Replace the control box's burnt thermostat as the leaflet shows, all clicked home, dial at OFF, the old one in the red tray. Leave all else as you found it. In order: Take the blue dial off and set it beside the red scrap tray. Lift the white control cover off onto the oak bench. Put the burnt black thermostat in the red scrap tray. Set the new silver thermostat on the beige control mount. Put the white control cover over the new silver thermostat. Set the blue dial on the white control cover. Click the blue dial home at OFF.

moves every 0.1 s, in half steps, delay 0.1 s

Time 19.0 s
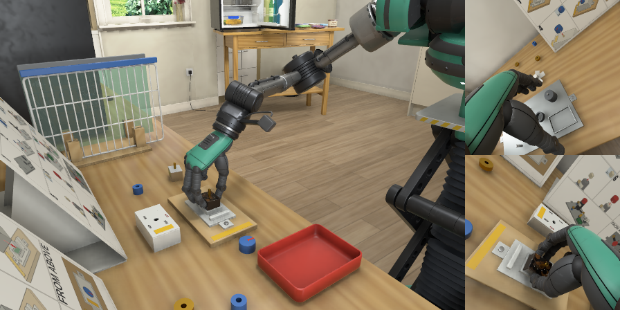C524 R486592407500600500416500445026t515526624i524566625m506566626r490540564l479540558e551545494 L580552309500600500583500555096t515512623i521394624m504394625r487393622l472396602e660562331

R508470496i499491498m500490497r500500497
R518462487t502516496l500500498
R537468469r500500497l500500498
R557480449
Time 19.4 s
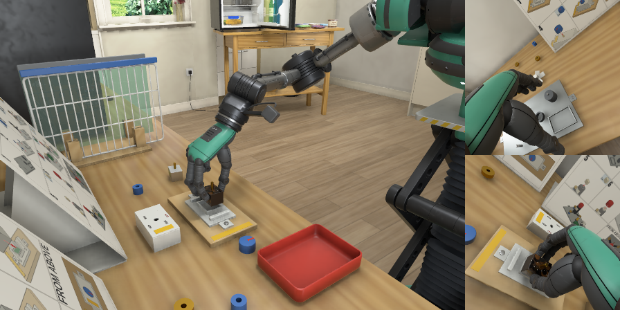C524 R488586406500600500416500446025t515525624i524565626m507565626r490540561l479540555e551544494 L580552309499600500584500555096t515512623i521394624m504394625r487393622l472396602e660562331

R573492435m499491496r500501497l500501498
R577494430
R577496430
R577496430t501517495m499492497r499501498l500501498
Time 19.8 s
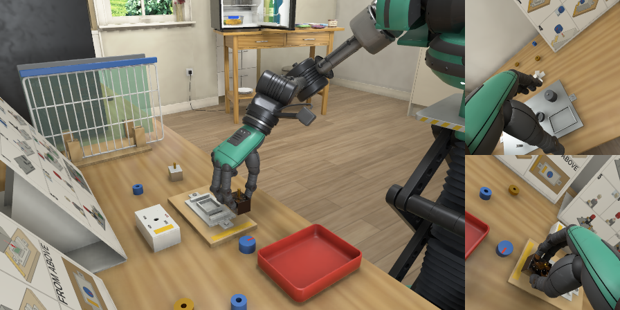C524 R503584392500600500416500445025t516525624i524565626m506565626r490541558l479541553e551549488 L580552309500600500584500555096t515512623i521394624m504394625r487393622l472396602e660562331

R579498431e505524446
R579498431
R573498435m500492497r500502499
R567498440
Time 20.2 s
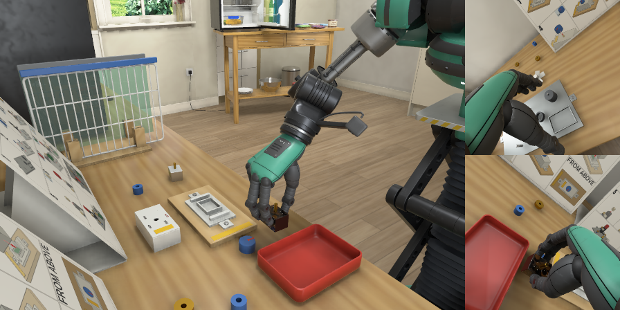C524 R519584378500600500416500445025t515525624i524565626m506565626r490542556l478541551e553554476 L580552309500600500584500555096t515512623i521394624m504394625r487393622l472396602e660562331

R552498453
R536498466
R521500484
R508500495
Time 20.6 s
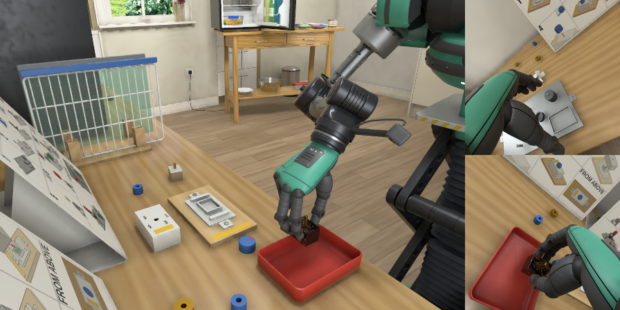C524 R529584369500600500416500445025t516525624i524565626m506565626r490543556l478541551e555558466 L580552309500600500584500555096t515512623i521394624m504394625r487393622l472396602e660562331

hold
hold
R501510496
R502522494
R502538494
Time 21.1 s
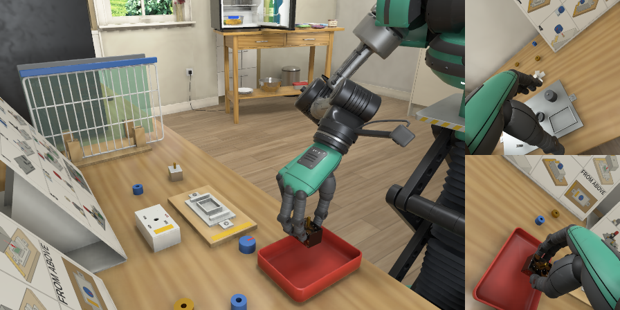C524 R529585368500600500416500445025t515525624i524565626m506565626r490543556l478541551e556558465 L580552309499600500584500555096t515512623i521394624m504394625r487393622l472396602e660562331

R501546498
R500542500
R502530501498502499500
R502514501
